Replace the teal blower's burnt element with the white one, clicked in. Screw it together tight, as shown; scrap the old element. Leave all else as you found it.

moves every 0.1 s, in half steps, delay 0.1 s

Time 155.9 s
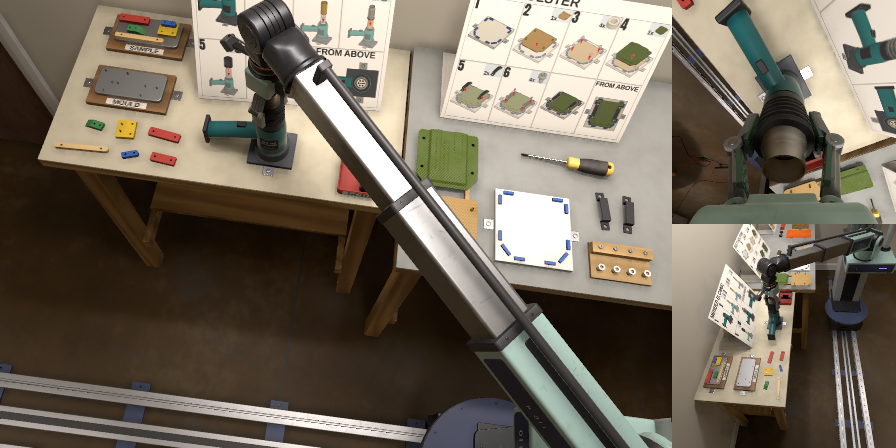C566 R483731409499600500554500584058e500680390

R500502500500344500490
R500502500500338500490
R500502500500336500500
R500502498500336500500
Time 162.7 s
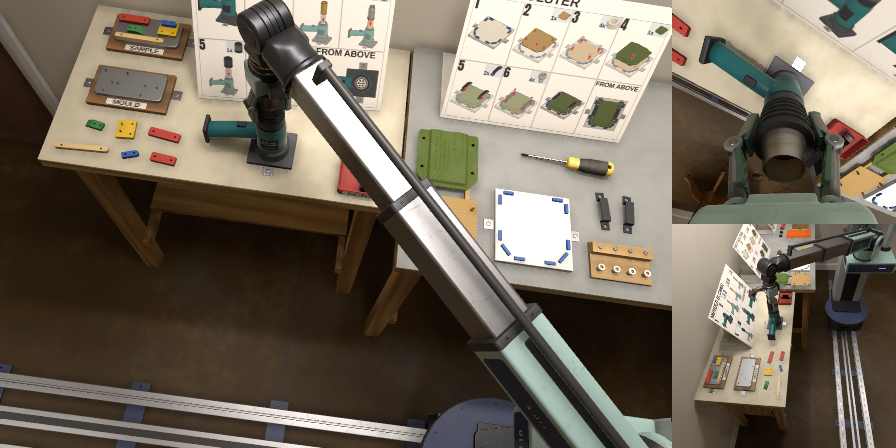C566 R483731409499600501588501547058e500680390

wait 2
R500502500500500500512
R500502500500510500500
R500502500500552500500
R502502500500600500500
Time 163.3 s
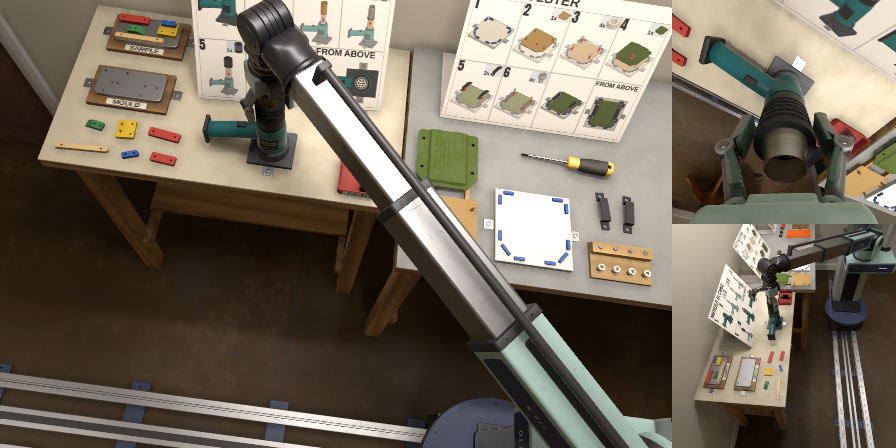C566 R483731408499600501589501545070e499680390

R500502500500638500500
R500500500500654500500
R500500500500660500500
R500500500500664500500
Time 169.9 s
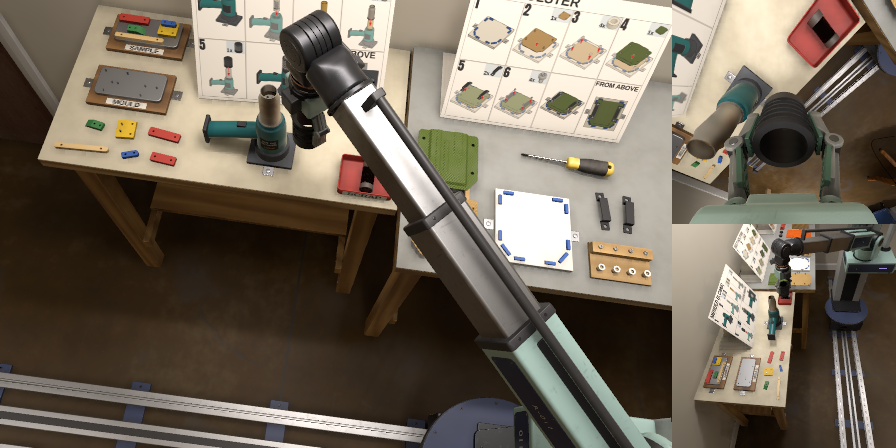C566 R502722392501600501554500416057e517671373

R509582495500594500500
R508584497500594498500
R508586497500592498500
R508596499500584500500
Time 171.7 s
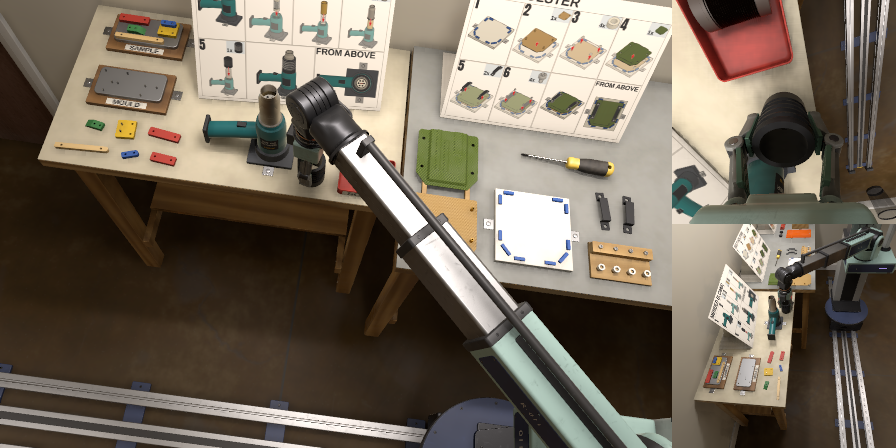C566 R505759391503600500466501406057e519705372

R500514500
hold
hold
hold
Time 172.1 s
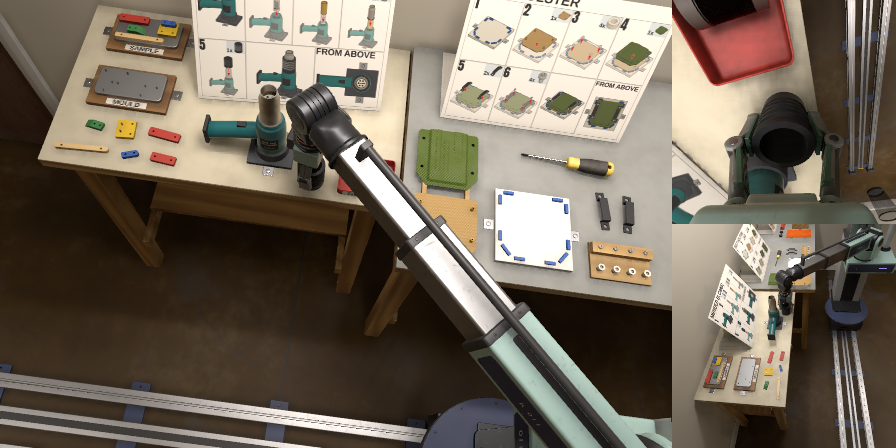C566 R505762391502600500466501406057e519707372

R500502500500500500513
hold
hold
hold
hold
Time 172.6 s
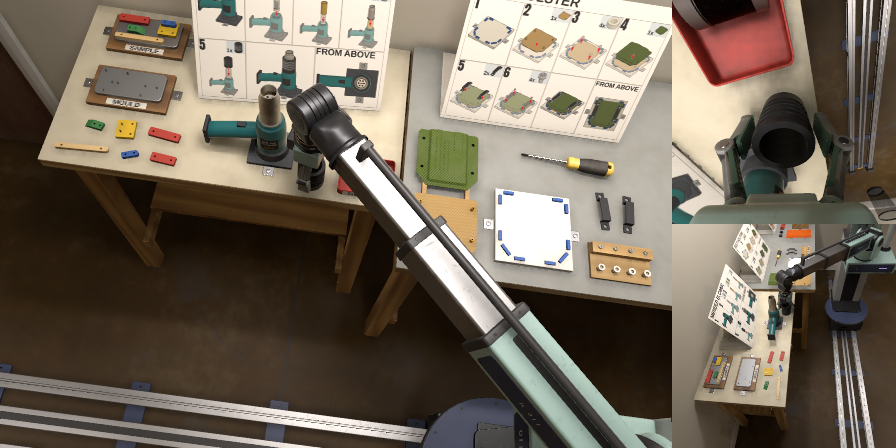C566 R505762391502600500466501406070e519708372

hold
R500490500
R500474500500502500500
R500454500501518496500
R498434500504546489500
R498426502511576482500
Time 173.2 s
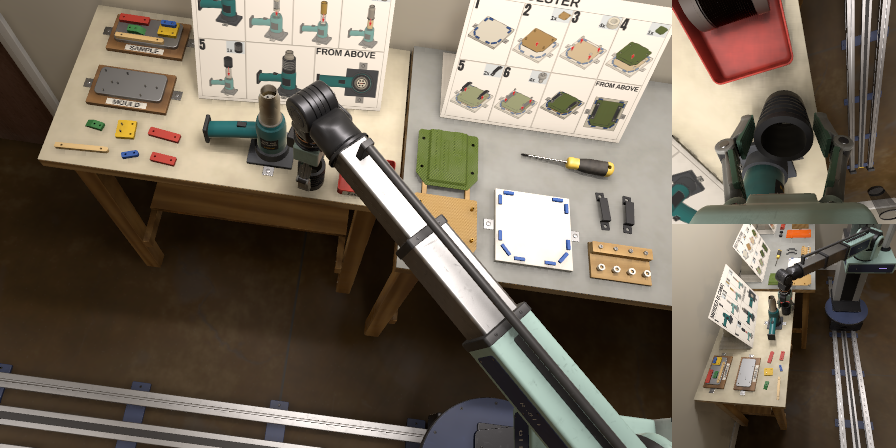C566 R505759391503600500464501407070e519705372

R498430502521600479500
R499438504534614481500
R497444507545620489500
R495448509555620500500
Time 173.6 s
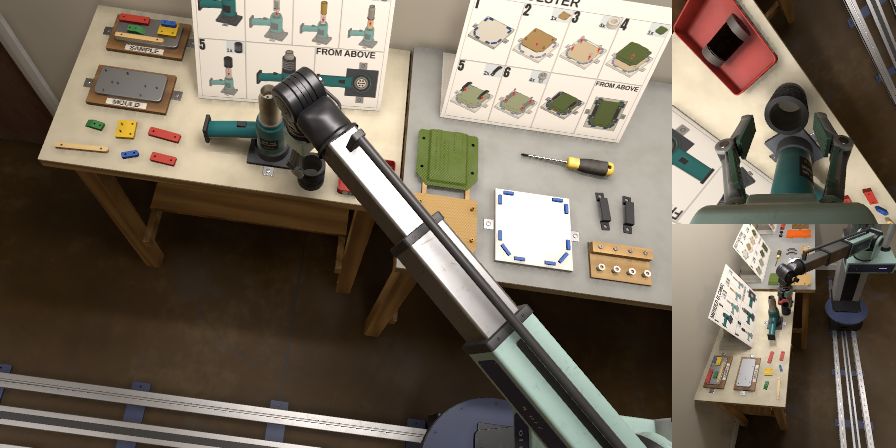C566 R505747392516598507421517441070e511694368

R493448509563618513500
R494450511565614527500
R490452512567608541500
R488454514565602555500
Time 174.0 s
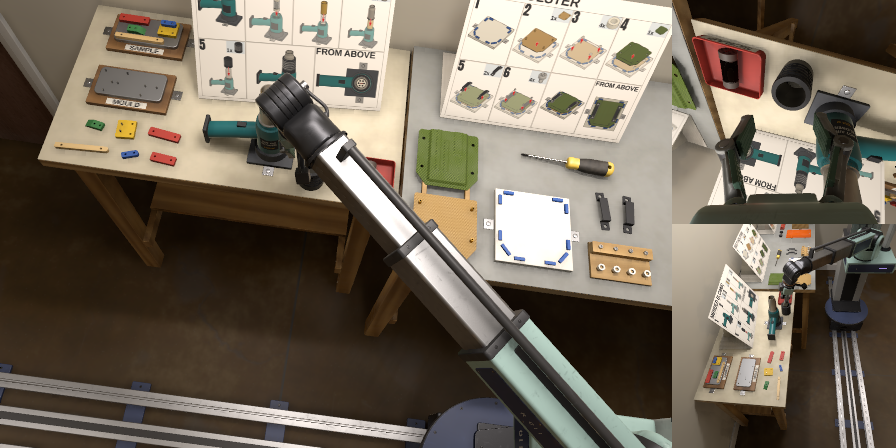C566 R504740393521595525402522498070e509691361

R486454514561596568500
R484456517553590581500
R480458517544586592500
R478462517534580602500
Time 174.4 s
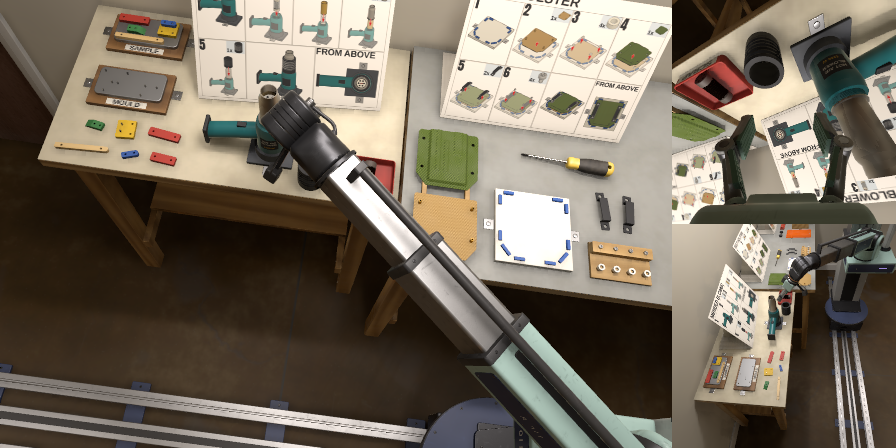C566 R501732396508586550420475555070e516688349

R475464520522574608500
R473468520509566614500
R471472523495562618500
R471476523482556620500
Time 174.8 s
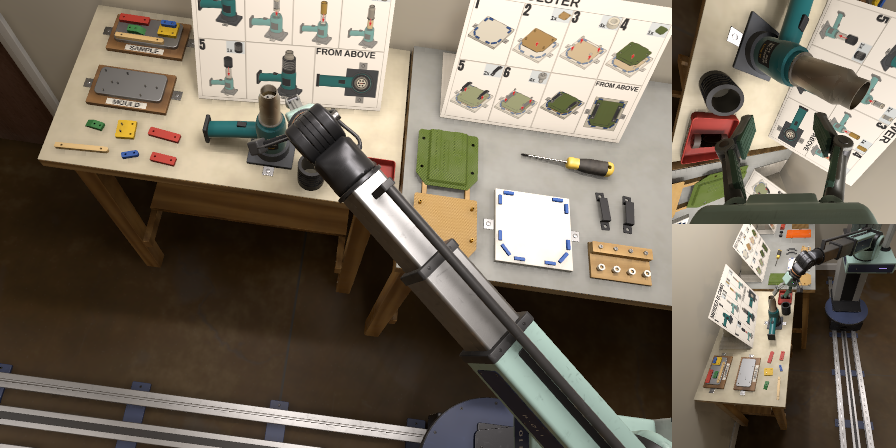C566 R498727398486578561467438571070e523688346

R467482523469550620500
R465488523457544618500
R461496526444540614500
R458506531440532600500
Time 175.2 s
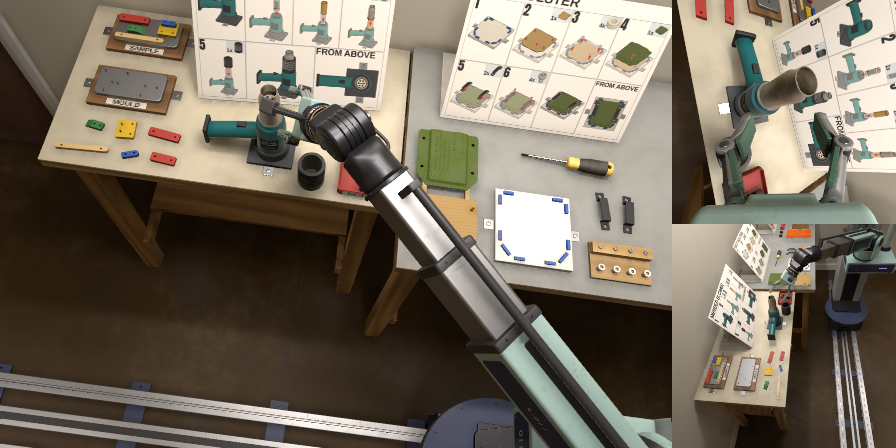C566 R493724402456567560530448580070e534691349

R452518533445522579500
R453526535461512552500
R456528531478506530500
R467524525
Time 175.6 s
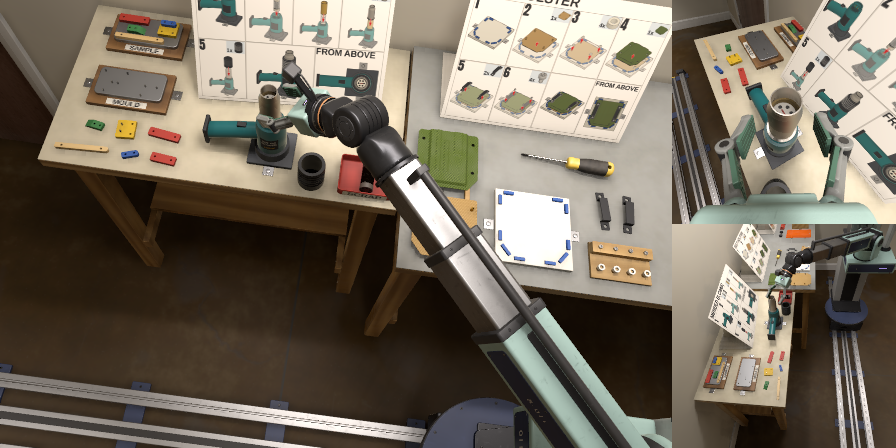C566 R486725407434557550557494582070e538698359

R480516513
hold
hold
hold
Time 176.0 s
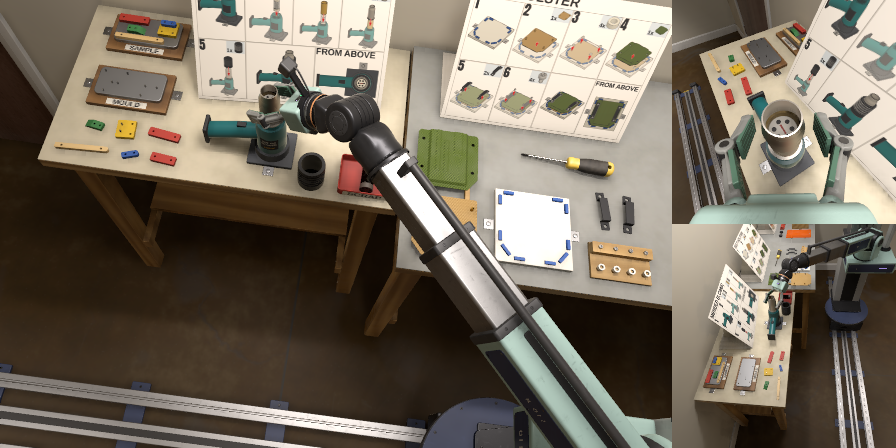C566 R481729410432555548558500581070e535701363

hold
R500500500500500500460
R500500500500500500460
R500500500500500500460
R500500500500500500460
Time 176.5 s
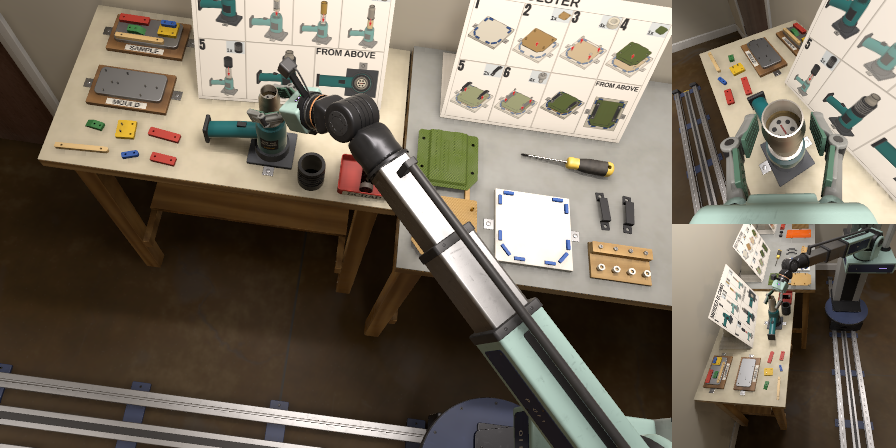C566 R481729410432555548558500581053e535701363

R500500500500500500460
hold
R500492500
R500476500
R500456500
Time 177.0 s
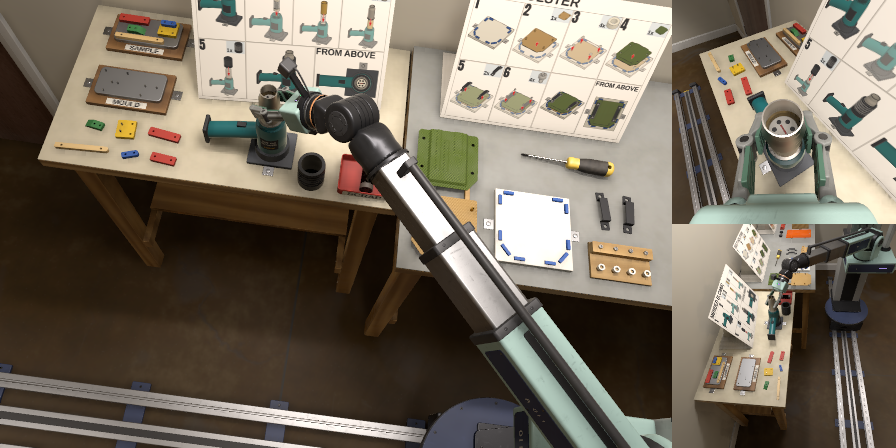C566 R481728410432555549558500581040e535701362

R500440500
R500428500
R500422500
R500420500
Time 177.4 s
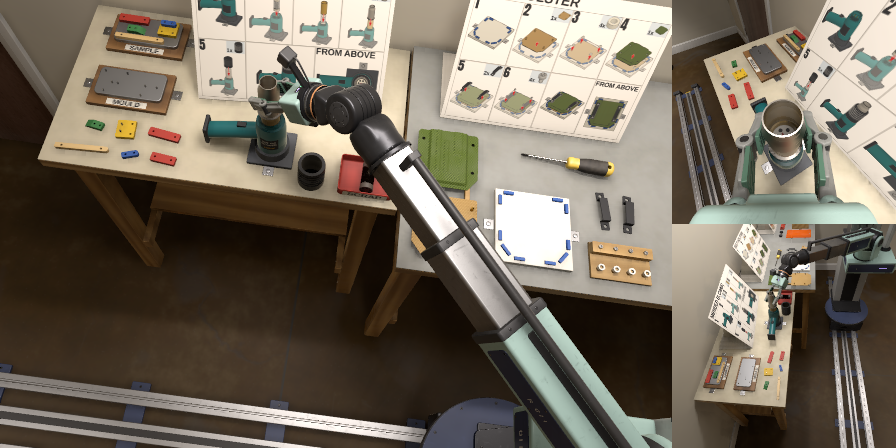C566 R481720410432555548558500581040e535694363

R500420500
R505420505
R513422516
R525444535
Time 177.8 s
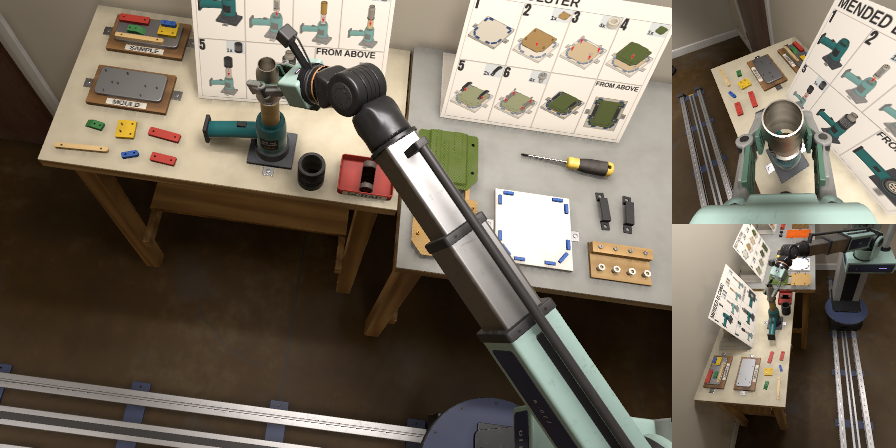C566 R481708410432555548558500581040e535683363

R539480555
R544530566
R547574570
R541608561
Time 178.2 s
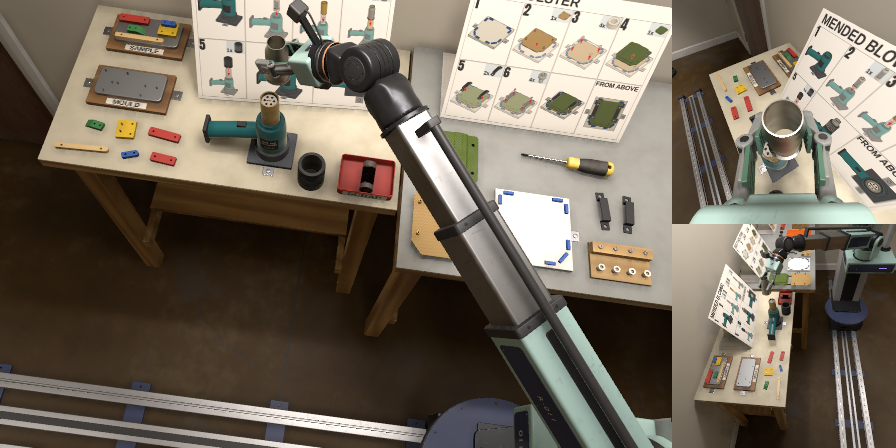C566 R486703417432555548558500581040e539678370

R536628551
R530638540
R525644533
R520644525502500502500
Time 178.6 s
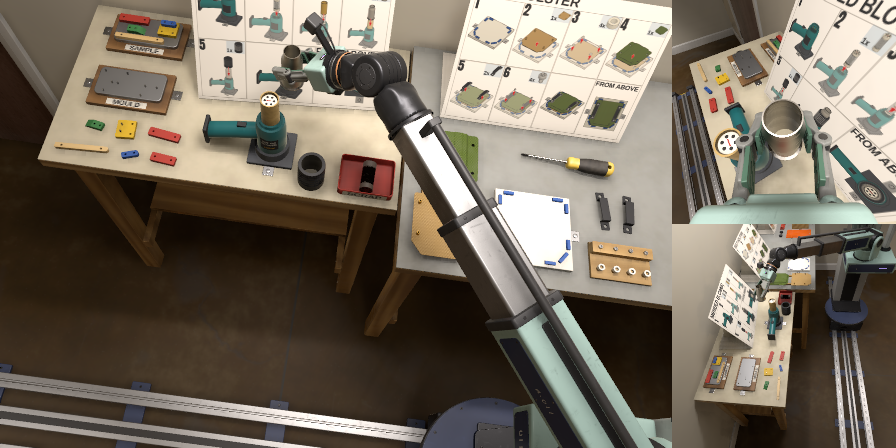C566 R492721426431554548558500582040e544695377

R513642516
R510626511
R507600505
R504566501
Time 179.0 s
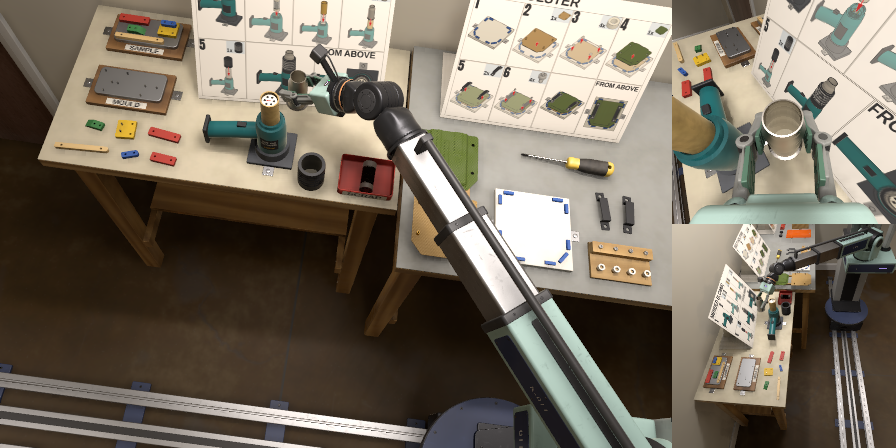C566 R495743429431553549558500582040e547715380

R502534500
R500516500
hold
hold
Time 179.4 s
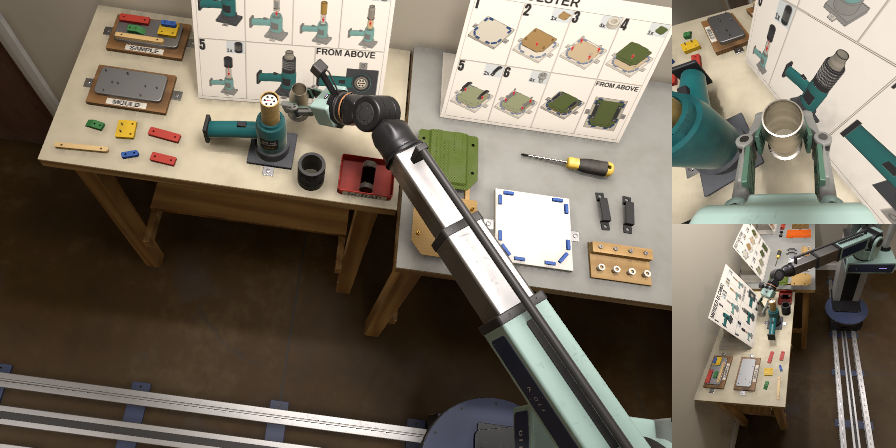C566 R495752430431553549558500582040e547722380

hold
R500508500
R500518500
R500532500
R500540500
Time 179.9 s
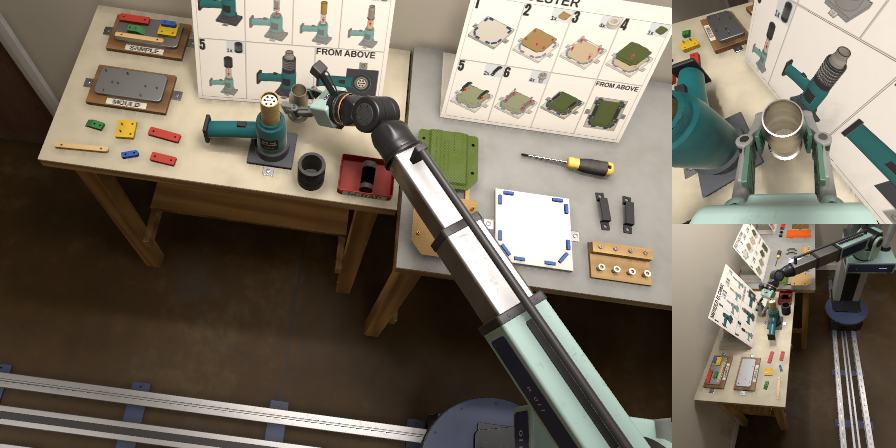C566 R495753430431553549558500582040e547723380

R500538500
R500528500
hold
R502506500
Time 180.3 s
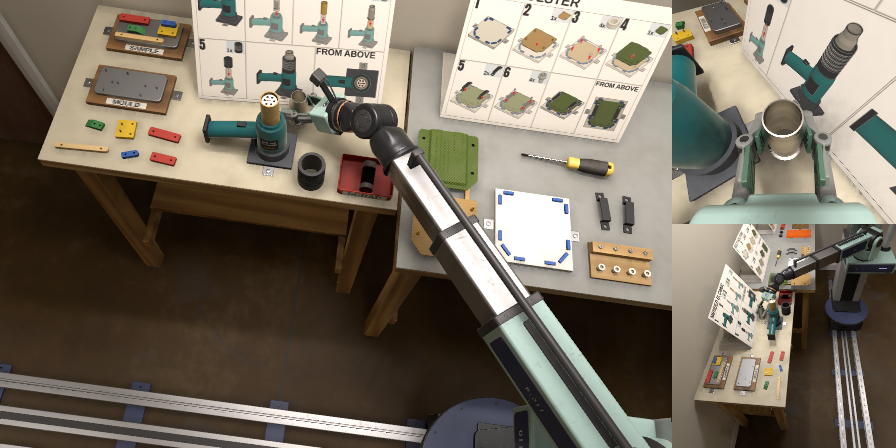C566 R495759430431553549558500582040e547728380

hold
hold
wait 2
R500500500500500500518
hold
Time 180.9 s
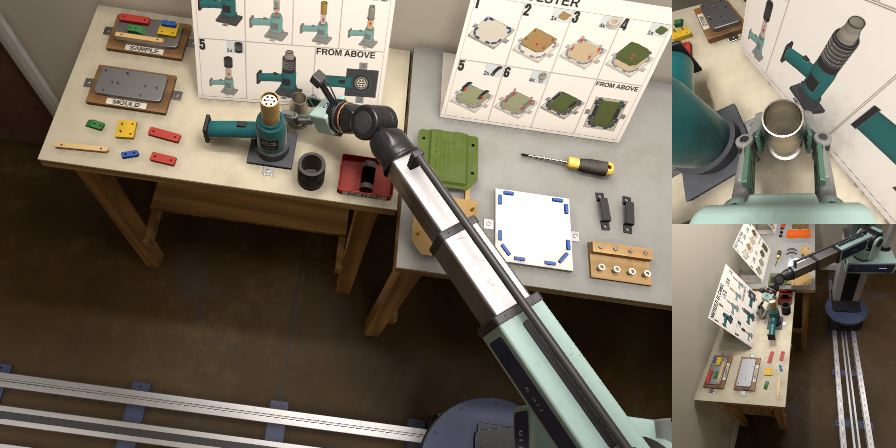C566 R495760430431553549558500582040e547729380

hold
hold
hold
hold
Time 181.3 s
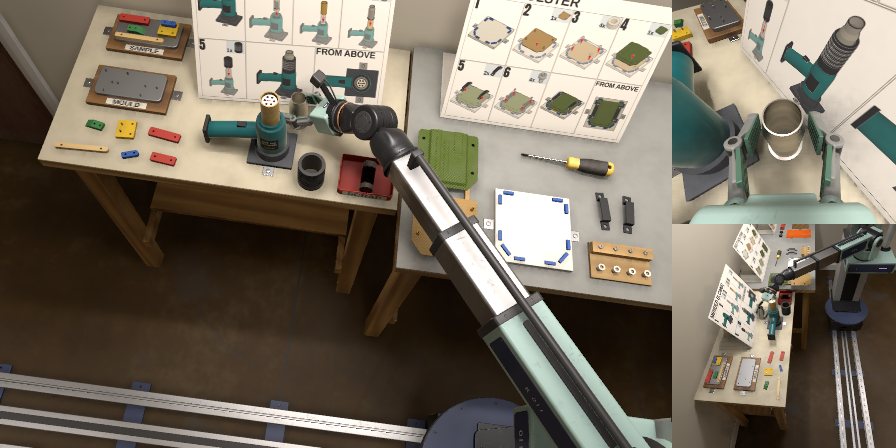C566 R495760430431553549558500582058e547729380

R505496495
R514488488
R530470473
R546448455
R549426436
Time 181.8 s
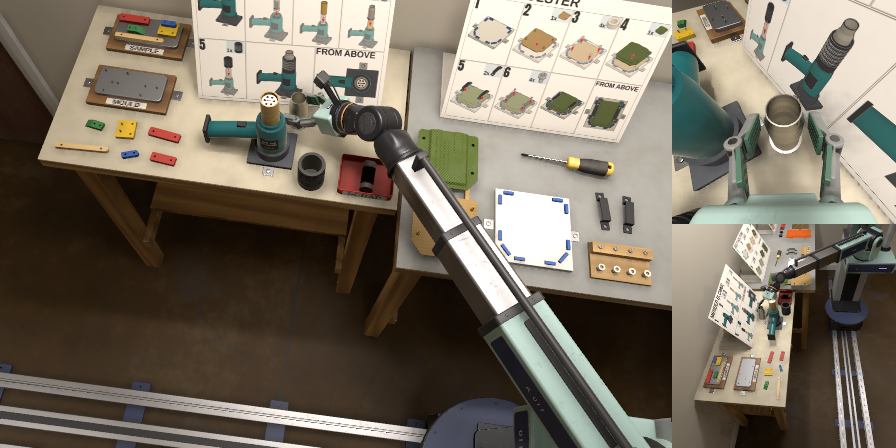C566 R498757427431553549558500582058e549727379

R541410421
R518400416500500498500
R492394418
R461396427498500498500
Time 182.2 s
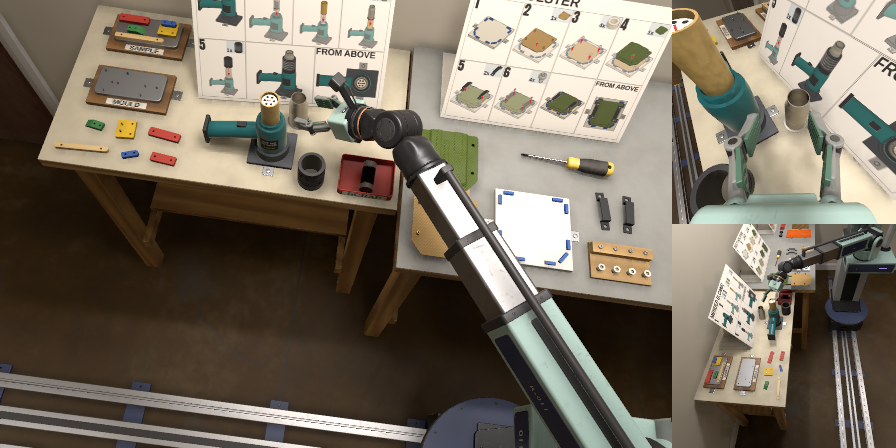C566 R504743415431554549558500582058e555716368

R431406444
R410428463
R403456488
R412484507
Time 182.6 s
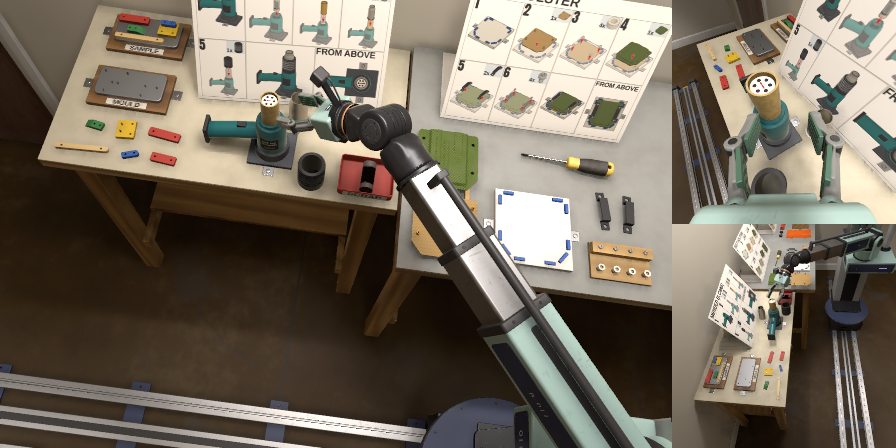C566 R493729407432555549558500581058e548703359

R430508519
R453518521500500500500
R472516514
R485510508
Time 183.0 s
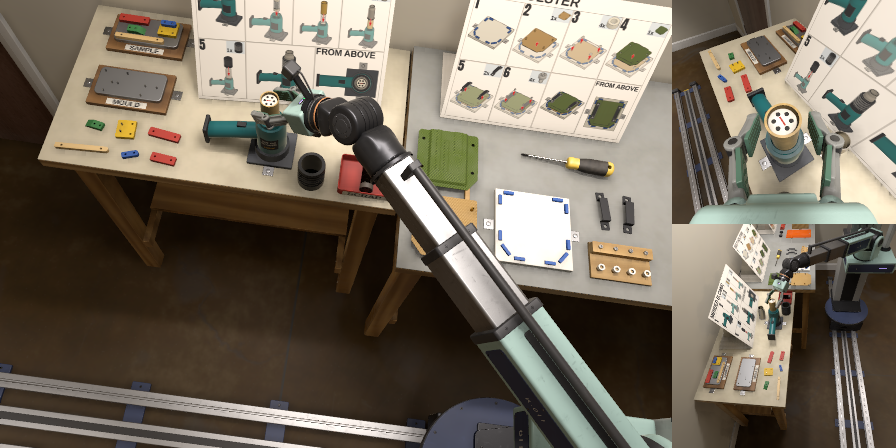C566 R482730409432555548558500581058e536702362

hold
hold
hold
hold
R500500500500500500460
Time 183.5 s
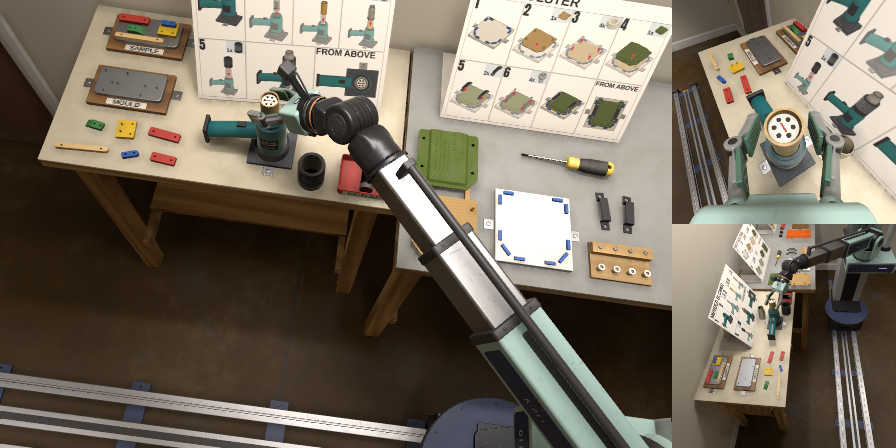C566 R481730410432555548558500581058e535703362

R500500500500500500460
R500500500500500500460
R500500500500500500460
hold
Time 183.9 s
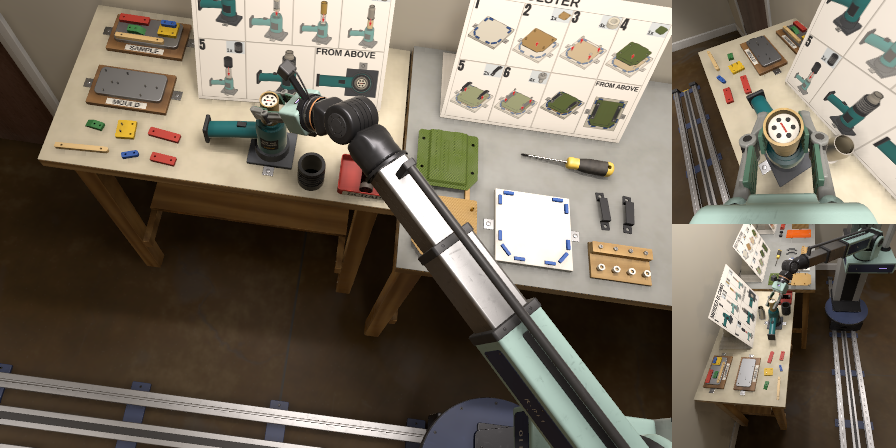C566 R481730410432555548558500581034e535703362

hold
R500492500
R500478500
R500456500
R500438500
R500424500
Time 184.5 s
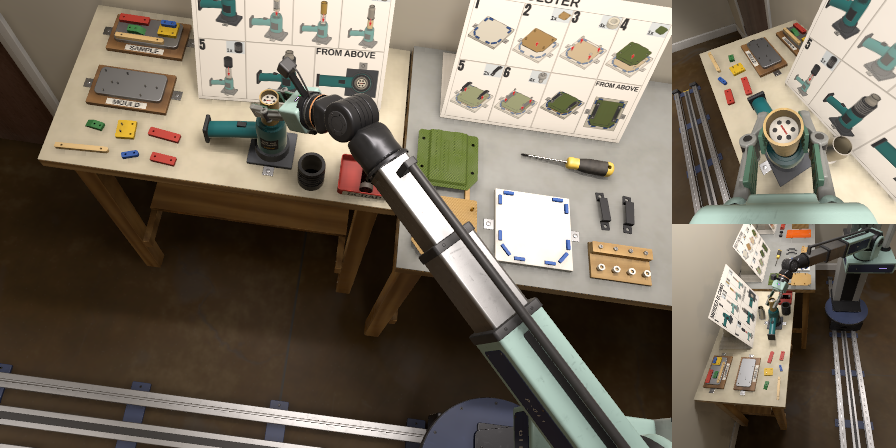C566 R481727410432555548558500581034e535700362

R500416500
R500414500
R500414500
R511422504
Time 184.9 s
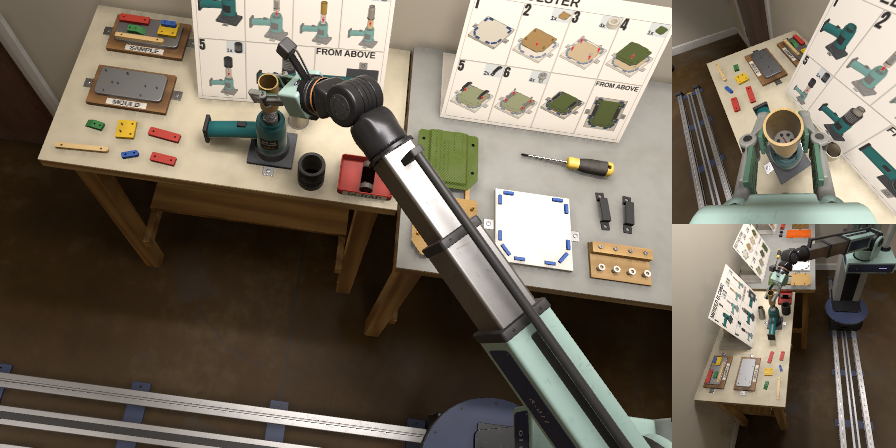C566 R481715410432555548558500581034e535689363

R530430510
R555458518
R575496525
R585540528
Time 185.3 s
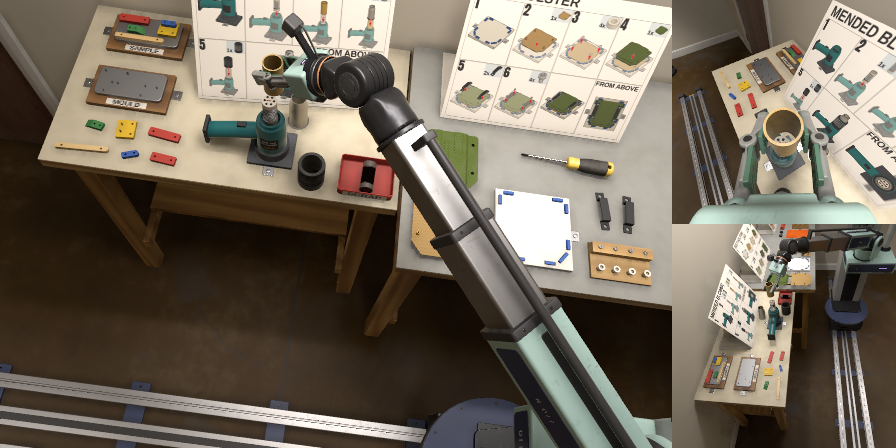C566 R485704411432555549558500581034e538679364

R583578528500502500500
R575604525
R564618521
R556628520500502500500
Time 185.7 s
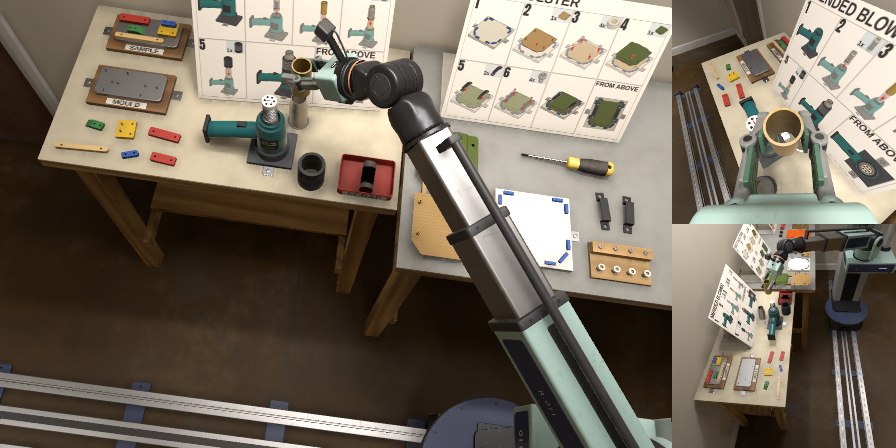C566 R498713415432555549558500581034e549688367

R547632515
R541634514500502500500
R534632511
R523616507500502500500
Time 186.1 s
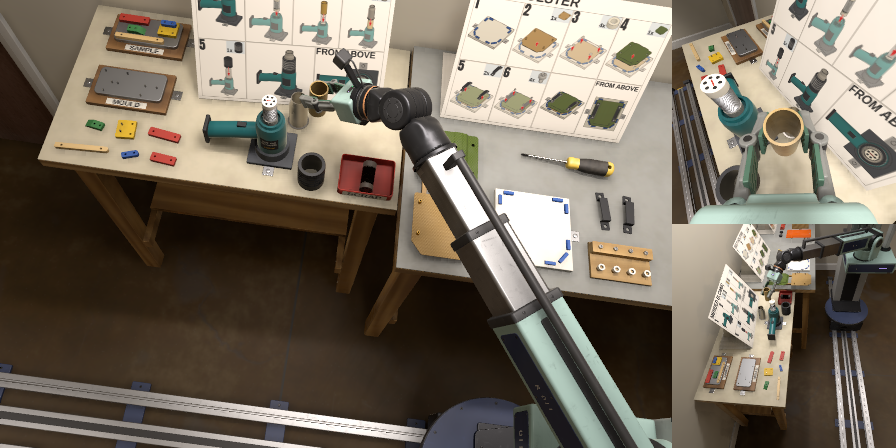C566 R506733418432554549559500581034e557706368

R515592504
R508560501
R504532499
hold
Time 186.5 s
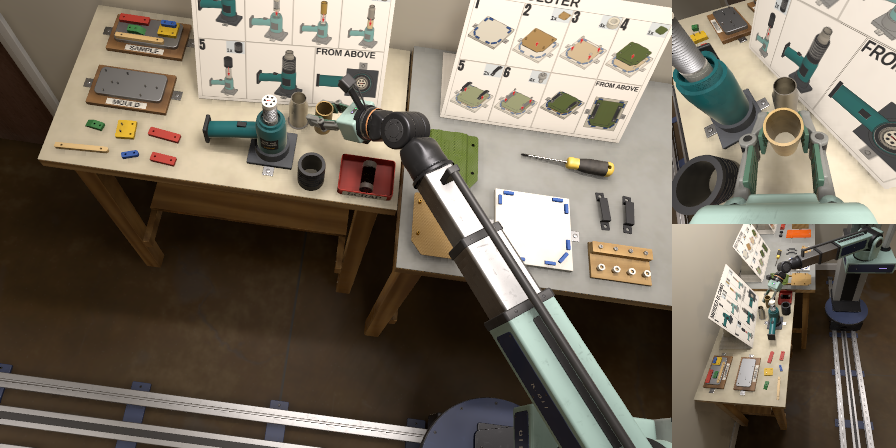C566 R509749419432554550560500580034e559720369

R500504500
hold
hold
R500510500
R500520500502500500500
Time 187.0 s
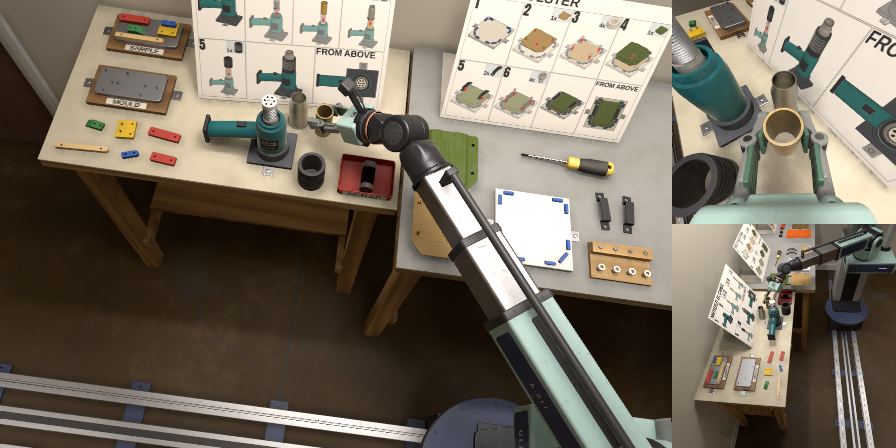C566 R509751419432554550560500580034e559721369

R500534500502500502500
R498540500
R500536500
R500528500
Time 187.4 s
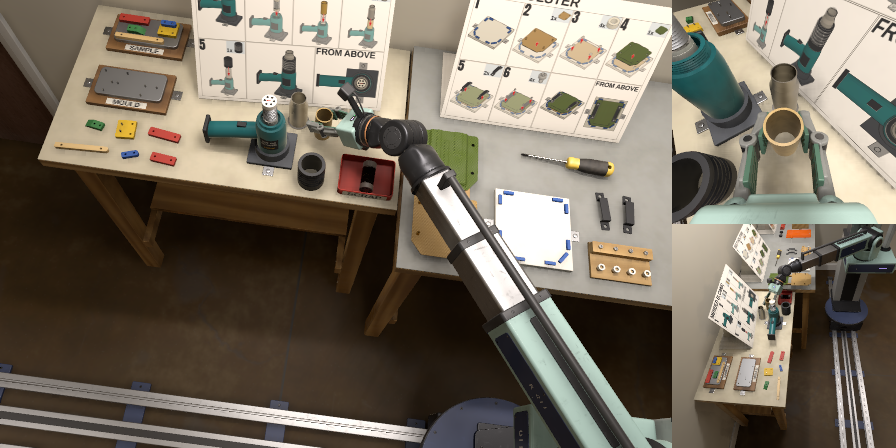C566 R509755419432553550560500580034e559725368

R500516500
hold
hold
hold
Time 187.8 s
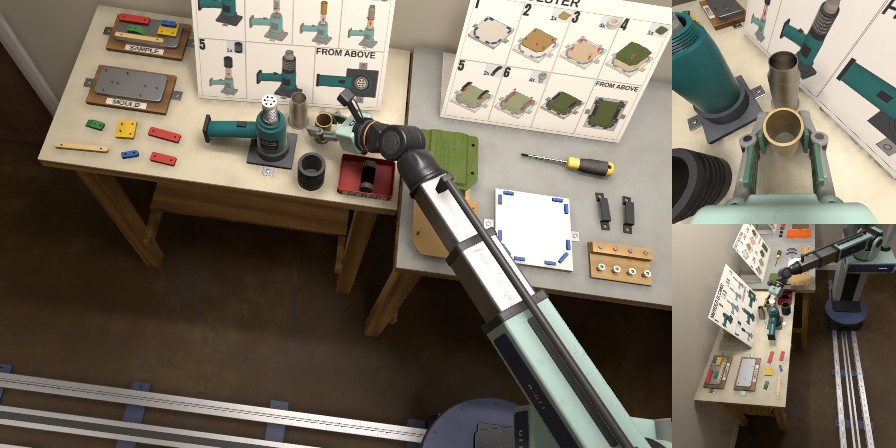C566 R509759419432553550560500580034e559728368

R500500500500500500517
hold
hold
R500500500
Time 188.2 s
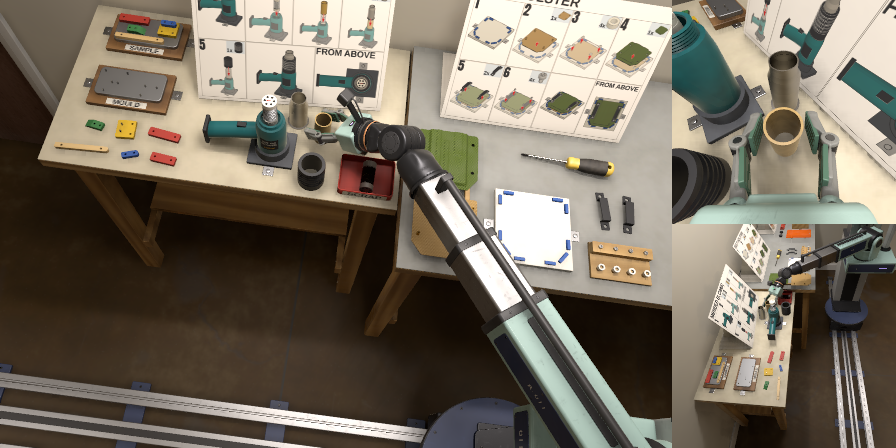C566 R509759419432553550560500580051e559728368

R506496497
R515490490
R527470476
R536446460500498500500
R531420451500496498500
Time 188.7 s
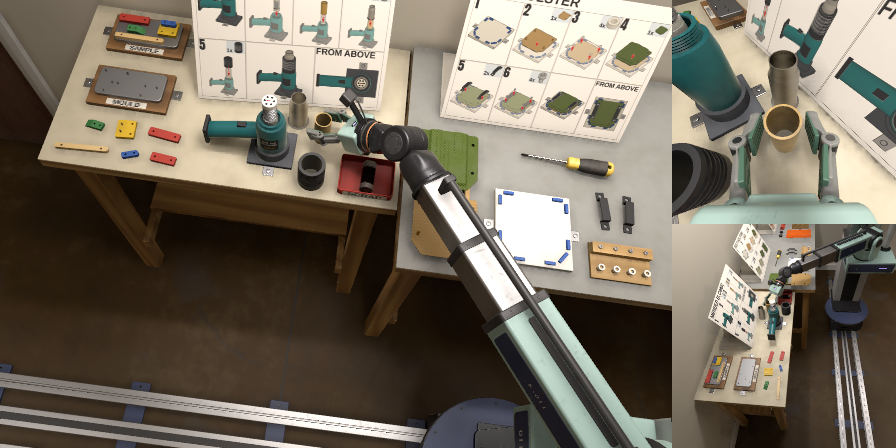C566 R511758418432553550560500580051e561727367

R510402448500494498500
R478392451500492498500
R447394457498492500500
R422404465498492500500
